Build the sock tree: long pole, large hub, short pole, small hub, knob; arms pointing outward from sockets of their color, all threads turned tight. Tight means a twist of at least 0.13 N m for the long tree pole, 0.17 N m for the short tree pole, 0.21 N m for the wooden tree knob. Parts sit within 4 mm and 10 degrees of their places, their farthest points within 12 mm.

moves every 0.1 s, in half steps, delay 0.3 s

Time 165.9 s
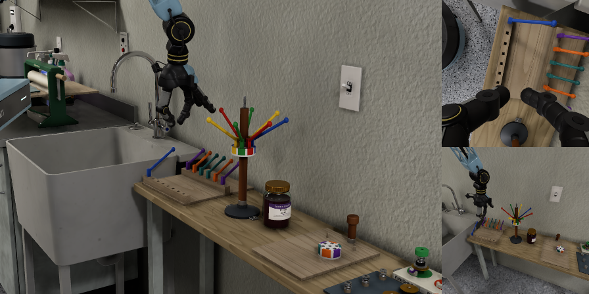C514 R464590687492598517563492577013t500481676i530625657m500517678r470622659e408430636

R464576572481416506500
R465576570482424502500
R467572565485434499500e483574596
R472560552490448498500
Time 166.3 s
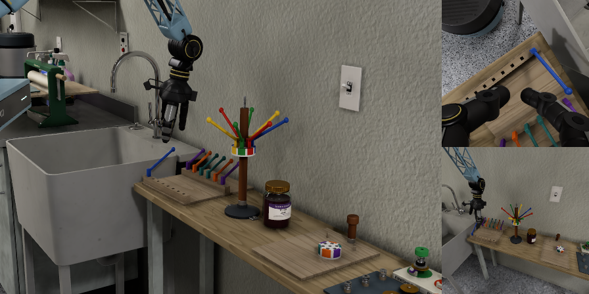C514 R457606703479597493498507600013t500481676i530625657m500517678r470622659e419447653

R480542537494466498500
R489526519497482497500
R495510509499494497500
hold
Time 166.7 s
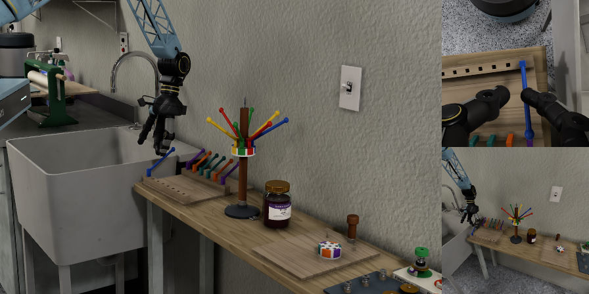C514 R450620715486596475455516588013t500481676i530625657m500517678r470622659e418463673

hold
hold
R496512494
R493524491
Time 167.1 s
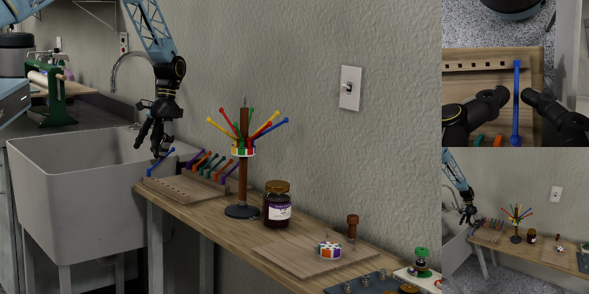C514 R449623717488595473451518585013t500481676i530625657m500517678r470622659e416467677

R495530492
R498526495
R500516496
hold
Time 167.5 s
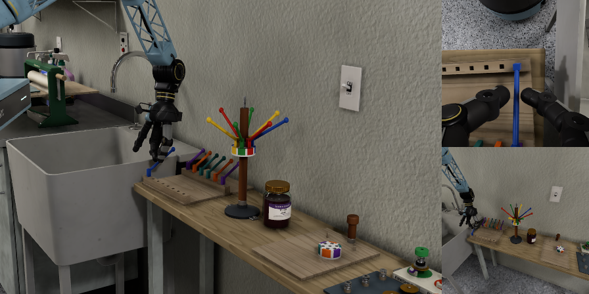C514 R448626715488595473451518585013t500481676i530625657m500517678r470622659e416468677

hold
R500500500
Rt500501500m500499500r500502498
R500502500502498501500t500505500m500496500
R498502499
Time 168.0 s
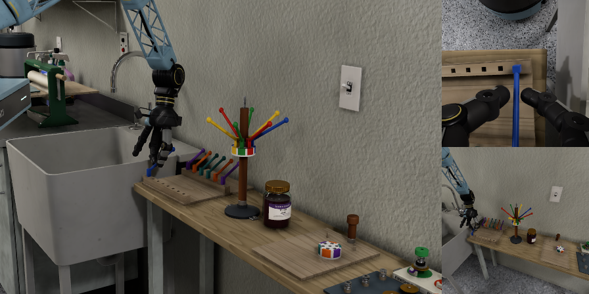C514 R448629715488596473451518585013t500481676i530625657m500517678r470622659e417470678

R498502499m500496500r500503497
Rt500505500m500496500
Rt500503499i500499501m500495498
R500498500t500510495i500495504m500484492r500501499
R500482500t500517491i500493506m500473485r500497503
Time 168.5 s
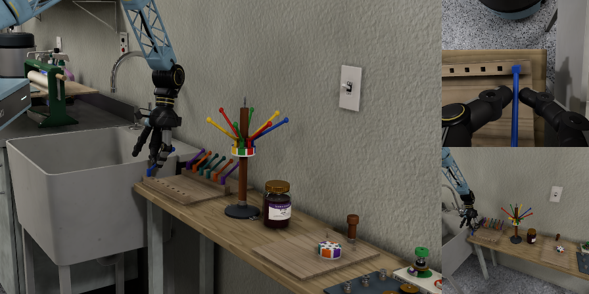C514 R448629715488596474450517585006t500484676i530625657m500514678r470621660e418470678

R500466500t500519490i500493506m500471484r500493505
R502456494500508500500i500492506r500492506
R503452486500518500500i500492506r500493505
R509440471500540500500i500492506r500492505
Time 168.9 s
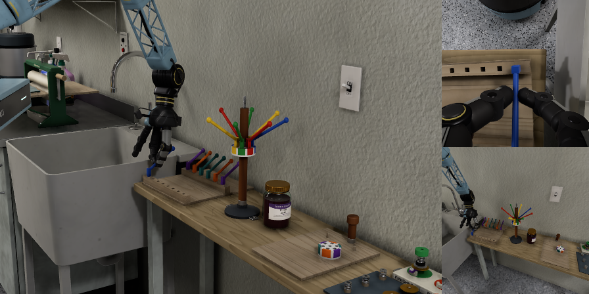C514 R448628715488596474450517585002t500486675i530621660m500512677r470619662e417469677

R515424459501562498500i500492505m500471485r500492505
R522414448501582498500i500492505r500493504e493432440
R524414443501594498500i500493505r500493504e488430436
R524418443501598498500i500492504r500494503e485432432
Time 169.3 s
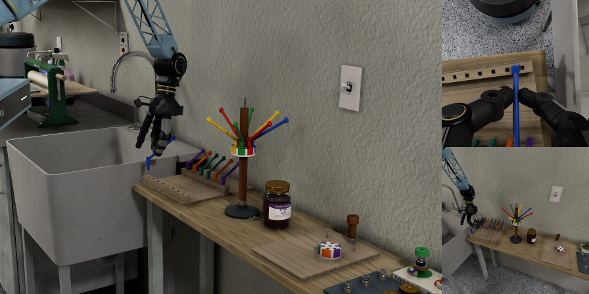C514 R449618712485596476464517592002t500487675i530612667m500512677r470610668e416461672

R525422443501598498500i500495503r500495503e480436435
R527428444501598498500i500500499r500496502e475440441
R527434444499598497500i500498501r500496502
R527440444499600497500
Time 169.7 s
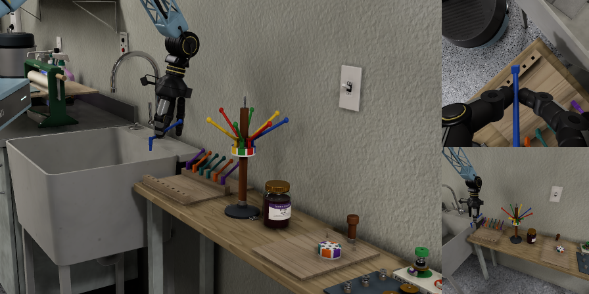C514 R453600701475596491528516594002t500487675i530604673m500512677r470602673e413446658

R528442442498600499500
R530446443498598499500
R532448444496596499500
R536454443496596499500
